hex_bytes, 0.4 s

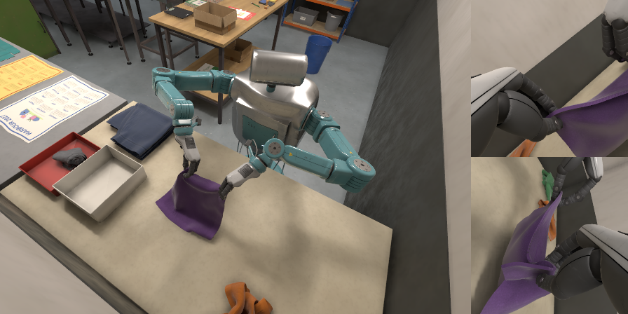R -131 685 458, -28 92 -28, 57 -8 -82, 2, tips 17 41 123, 20 58 125, 4 59 125. L 12 672 365, -40 89 -21, 62 43 66, 0, tips 16 -41 123, 20 -56 125, 5 -55 124. Base. Camera 1684, 6 79 61, 100 -7 0

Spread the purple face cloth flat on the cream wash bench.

98278B88B81383E802FFF80080080080080080080080080080D9A88A97A67DA7E5FFF800800800800800800800800800800800800
